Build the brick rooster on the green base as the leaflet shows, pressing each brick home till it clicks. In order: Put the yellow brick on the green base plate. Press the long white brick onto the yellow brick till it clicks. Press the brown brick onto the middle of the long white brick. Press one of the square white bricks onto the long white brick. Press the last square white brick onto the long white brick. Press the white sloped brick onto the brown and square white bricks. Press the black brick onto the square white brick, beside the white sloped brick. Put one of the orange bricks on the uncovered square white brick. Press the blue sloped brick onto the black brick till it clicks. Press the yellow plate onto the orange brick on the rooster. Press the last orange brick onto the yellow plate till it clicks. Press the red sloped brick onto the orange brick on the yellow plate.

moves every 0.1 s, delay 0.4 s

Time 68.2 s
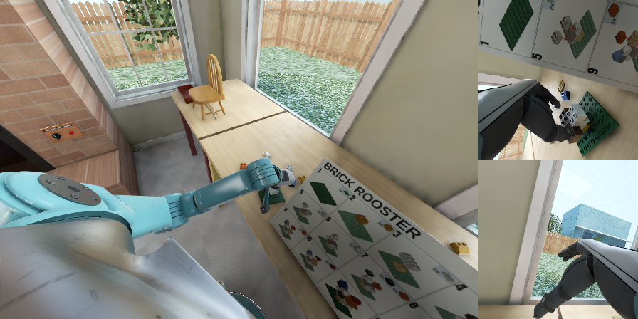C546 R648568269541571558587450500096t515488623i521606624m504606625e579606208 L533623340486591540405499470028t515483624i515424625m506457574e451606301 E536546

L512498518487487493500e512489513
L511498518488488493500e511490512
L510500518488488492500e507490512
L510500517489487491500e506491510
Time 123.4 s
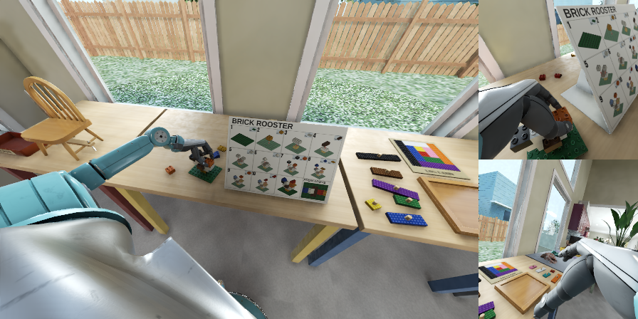C546 R648568269541571558587450500096t515488623i521606624m504606625e579606208 L465625368546585475452501412015t517475624i515434625m507455562e393580298 E536546

hold
Lt498481495
hold
hold
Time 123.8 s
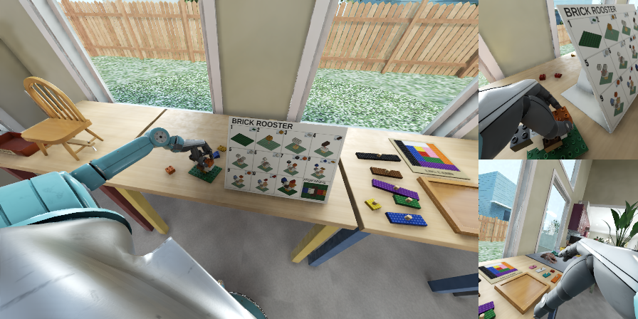C546 R648568269541571558587450500096t515488623i521606624m504606625e579606209 L464626368547585475452501412015t517475624i515434625m507455562e394580298 E536546

L499503500t498491498i501509498
L500500500t501500500i500501500
L500499500t500501500i500499500
L500498500t500501500i500499500
L500494500t500502500i500498500
L500491500t500502500i500498500
L500489500t499506500i500493500m500501504
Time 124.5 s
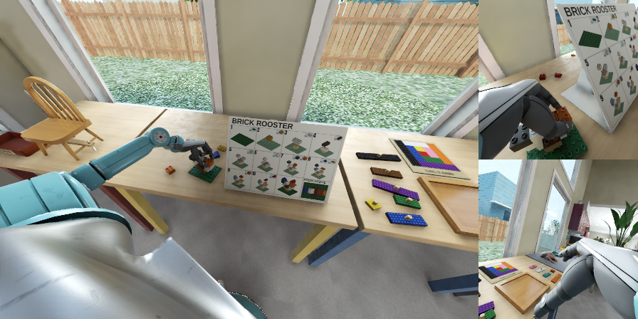C546 R648568269541571558587450501096t515488623i521606624m504606625e579606208 L465626368546585475452500412017t517477624i515433626m507455562e393580297 E536546

L500490500t499504500m500501506e496492502
L500493500t498502500m500499507
Lm500500506
Lm500500506
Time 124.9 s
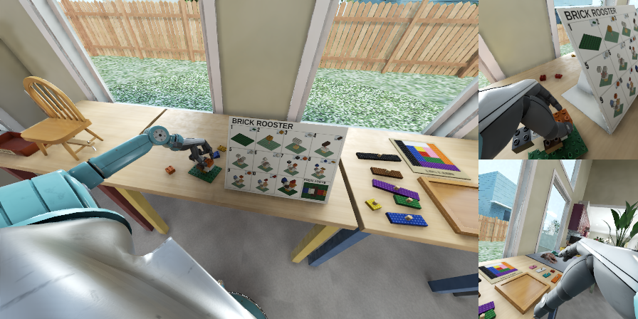C546 R648568269541571558587450500096t515488623i521606624m504606625e579606208 L465623368546585475452500412020t517478624i515431626m507455562e393578298 E536546

hold
hold
hold
L495494496500503500500t500502500i500498500
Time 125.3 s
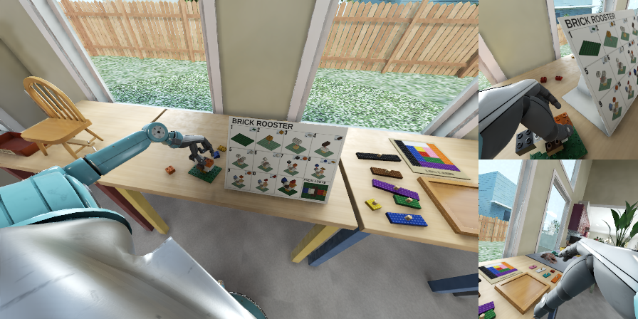C546 R648568269541571558587450500096t515488623i521606624m504606625e579606208 L465621368546585475452500412026t515481624i515425626m507456570e392577298 E536546

L489488492500506499500
L482488486499511499500
L476491482499515499500
L474493482498518498500
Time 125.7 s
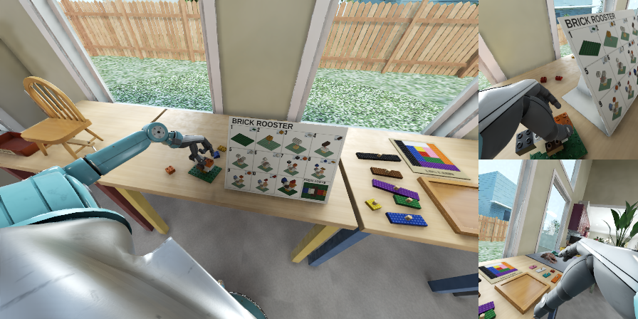C546 R648568269541571558587450501096t515488623i521606624m504606625e579606208 L463619367545585474449500414027t515482624i515424626m507456574e391576298 E536546

L475494483498519498500
L477495484498518499500
L479495484498518499500
L480496484498519499500
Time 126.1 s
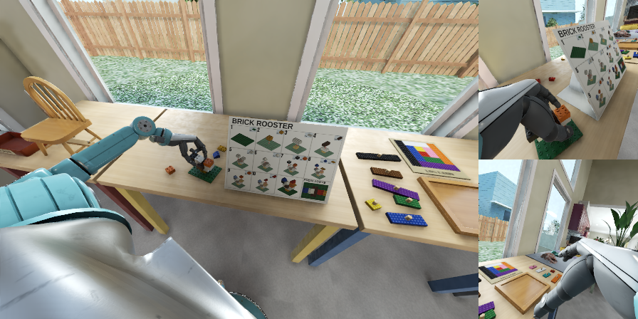C546 R648568269541571558587450501096t515488623i521606624m504606625e579606208 L454615360541584465434501425028t515483624i515423626m507456574e389575295 E536546

L480496485498519499500
L480496485498518500500
L480496485498518500500
L481496485497518500500
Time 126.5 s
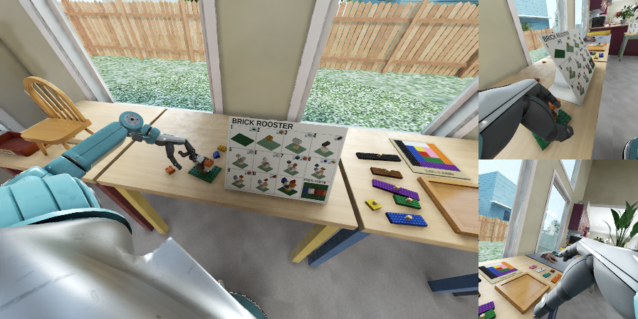C546 R648568269541571558587450501096t515488623i521606624m504606625e579606208 L444613352530582452415501448028t515483624i515423626m507456574e388574296 E536546

L481496486497518500500
L480496485498518499500
L479496484498518500500e498488506
L479496483498518500500e495481506
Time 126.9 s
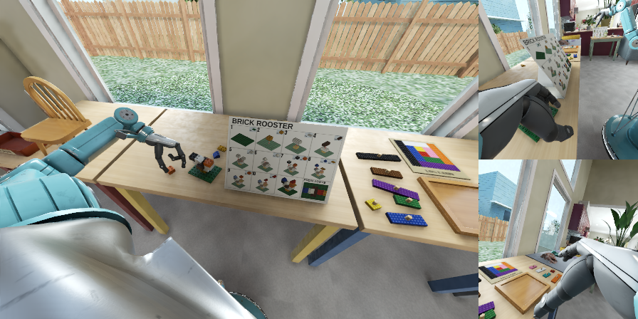C546 R648568269541571558587450501096t515488623i521606624m504606625e579606208 L435611345517580443404500472028t515483624i515423626m507456574e389570299 E536546

L478496482498518500500e494476507
L477496481497518501500e494475504
L475495480498518501500e494479501
L477495481498515501500e494486497
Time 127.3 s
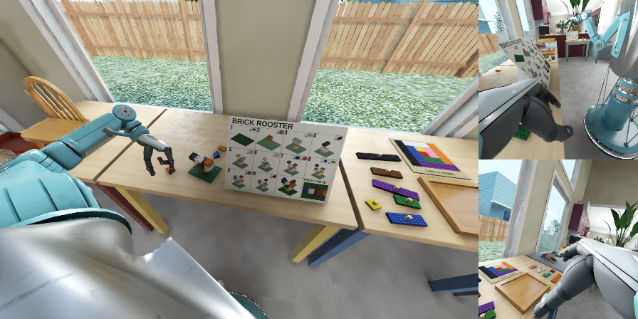C546 R648568269541571558587450501096t515488623i521606624m504606625e579606208 L425609338502579439400501498028t515483624i515423626m507456574e387565302 E536546

L480496484498512500500e495492495
L488498490499507500500e497496497
hold
hold
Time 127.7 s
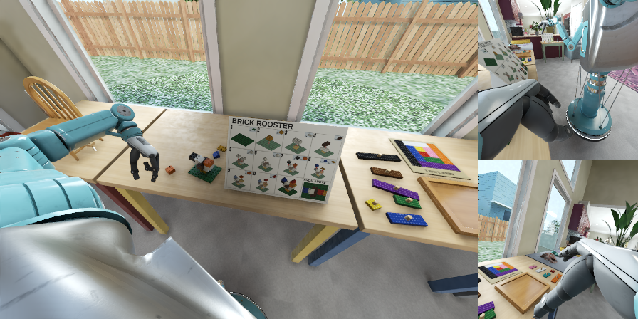C546 R648568269541571558587450501096t515488623i521606624m504606625e579606208 L414607330486577438402500522028t515483624i515423626m507456574e385557302 E536546

L500500500
hold
B500501499
B499504495
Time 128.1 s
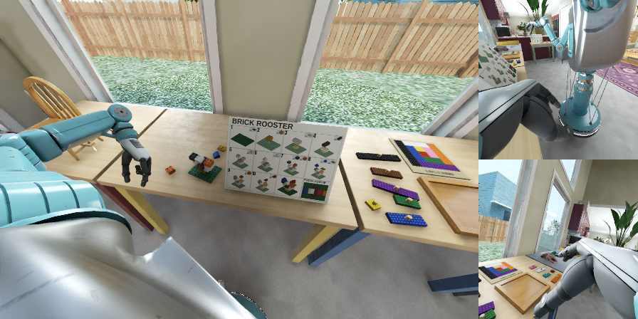C546 R648568269541571558587450501096t515488623i521606624m504606625e579606208 L412607328483577438403500526028t515483624i515423626m507456574e384556301 E536546

B497509486
B494515476
B491522466
B489528458
B488533450
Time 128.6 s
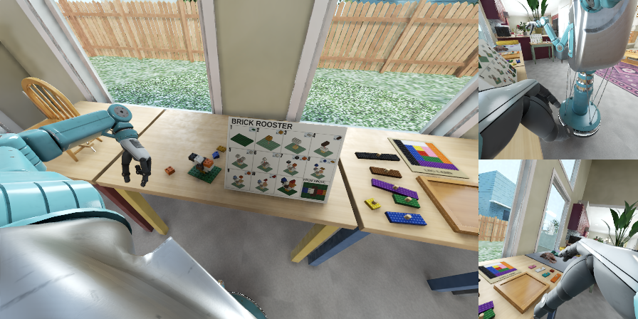C546 R648568269541571558587450501096t515488623i521606624m504606625e579606209 L412607328483577438403500526028t515483624i515423626m507456574e384556300 E536546

B487537442
B485541435
B484545430
B483548427
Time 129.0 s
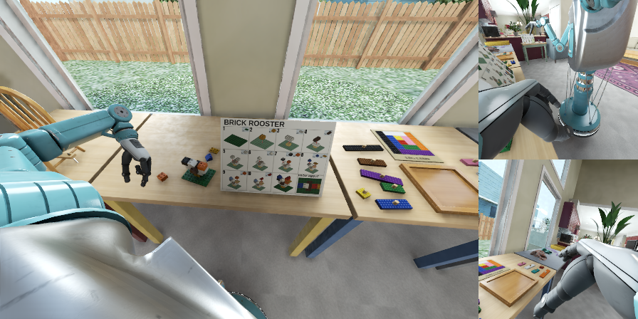C546 R648568269541571558587450501096t515488623i521606624m504606625e581606210 L412607328483577438403500526028t515483624i515423626m507456574e384556298 E536546

B483550424
B483551422
B483551421
B483550423
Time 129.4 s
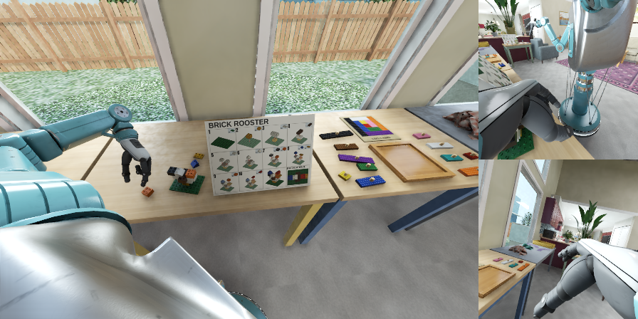C546 R648568269541571558587450501096t515488623i521606624m504606625e582606210 L412607328483577438403500526028t515483624i515423626m507456574e384556298 E536546

B483549425
B484547428
B485544433
B486539439
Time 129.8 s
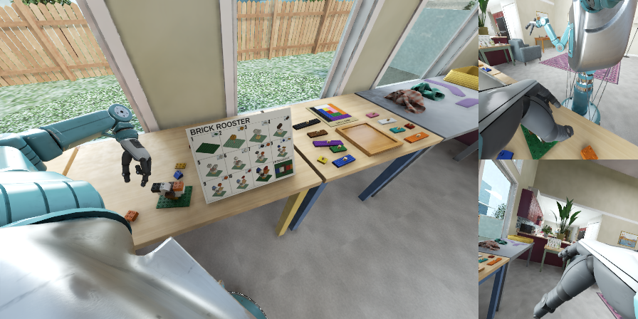C546 R648568269541571558587450501096t515488623i521606624m504606625e582606210 L412607328483577438403500526028t515483624i515423626m507456574e384556298 E536546

B487535446
B489530453
B491524461
B493518471
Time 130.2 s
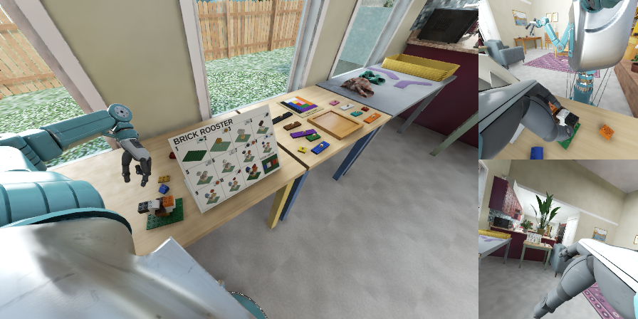C546 R648568269541571558587450501096t515488623i521606624m504606625e581606210 L412607328483577438403500526028t515483624i515423626m507456574e384556299 E536546

B495513481
B497506490
hold
hold
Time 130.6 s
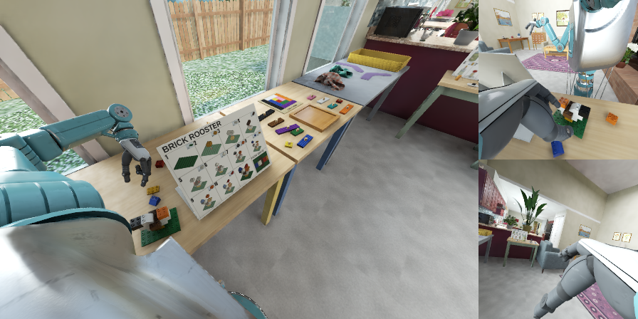C546 R648568269541571558587450501096t515488623i521606624m504606625e579606209 L412607328483577438403500526028t515483624i515423626m507456574e384556300 E536546

hold
hold
hold
hold
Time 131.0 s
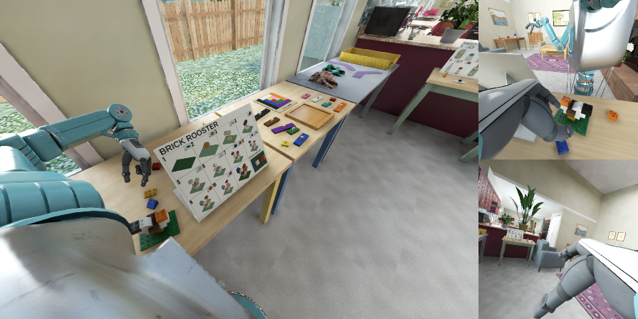C546 R648568269541571558587450500096t515488623i521606624m504606625e578606208 L412607328483577438403500526028t515483624i515423626m507456574e384556301 E536546

L499512499e501493505
L497525499e503489509
L497535498e506495511
L497539498e508506510
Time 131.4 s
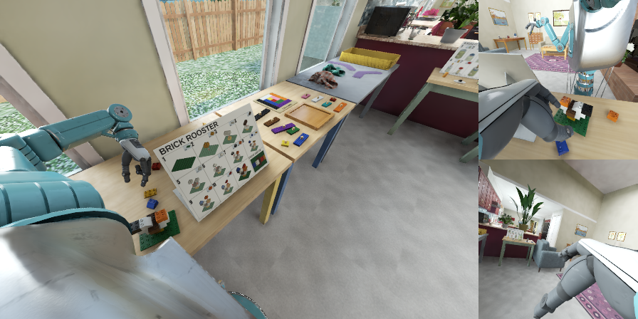C546 R648568269541571558587450501096t515488623i521606624m504606625e579606208 L412608328484577438403500526028t515483624i515423626m507456574e384556301 E536546

L498538500e510517508
L501534502
L504526504
L506519504
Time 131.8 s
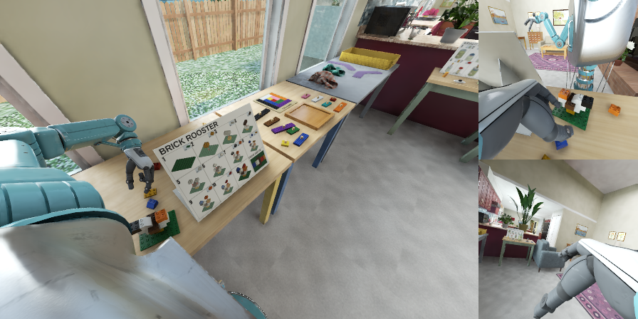C546 R648568269541571558587450501096t515488623i521606624m504606625e579606208 L411620327483576438403500526028t515483624i515423626m507456574e386554305 E536546

L505514503
L502512502
L500510501500501500500
L500508500
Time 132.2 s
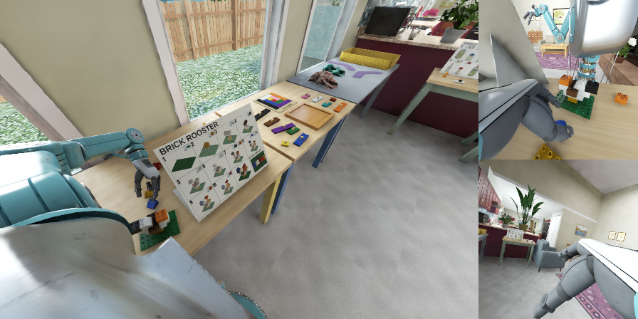C546 R648568269541571558587450501096t515488623i521606624m504606625e579606208 L412632329484577438403500526028t515483624i515423626m507456574e391565307 E536546

L500505500
hold
L500500500
hold
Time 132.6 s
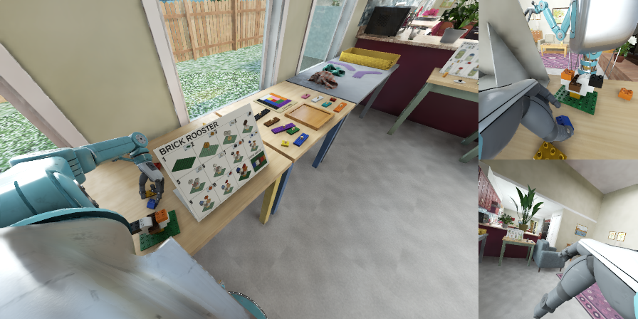C546 R648568269541571558587450501096t515488623i521606624m504606625e579606208 L413637329483576438404500527028t515483624i515423626m507456574e394570307 E536546

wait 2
Ri498500500m500487500
Ri496500500m500461491
Ri495500500m501443468
Rm502452453
Ri498500500m502475459
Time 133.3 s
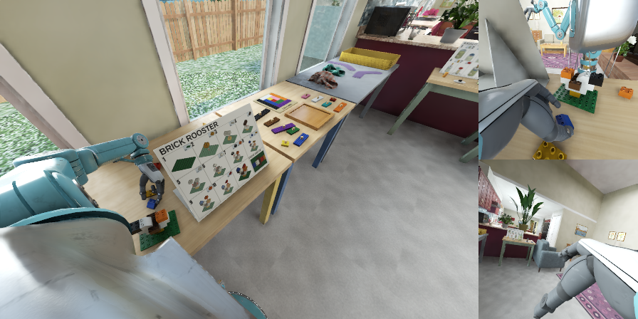C546 R648568269541571558587450501096t515488623i521606624m504606625e579606208 L413637329483577438404500527028t515483624i515423626m507456574e394570307 E536546

hold
hold
Rm500500498
L500502500
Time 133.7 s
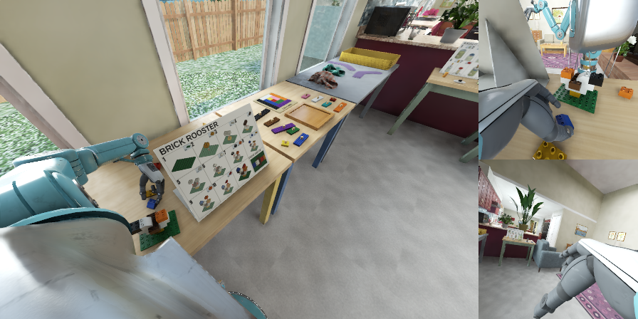C546 R648568269541571558587450501072t515488623i516604624m505546588e579606208 L413637329483577438404500527028t515483624i515423626m507456574e394570307 E536546

L500505500
L500508500t500495500i500505500
L500510500t500494500i500506500
L501510499i500506500
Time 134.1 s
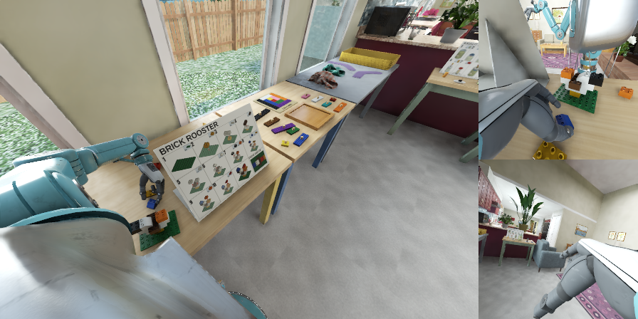C546 R648568269541571558587450501071t515488623i516605624m506543575e579606208 L413637329483577438404500527028t515483624i515423626m507456574e394570307 E536546

L500507500t500496500i500506500
L500504500t500496500i500506500
L500502500t500496500i500506500
Lt500501500
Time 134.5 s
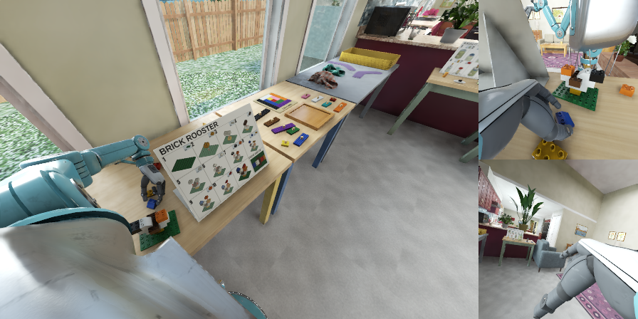C546 R648568269541571558587450501072t515488623i516605624m506543575e579606208 L413641329483577438404500527021t515478624i515428626m507456574e396573307 E536546

Lt500495499i501507498
L500498500t501488497i502513496m500500497
L499493500t501480495i502518494
L499486500500498500500i502517495m500500497
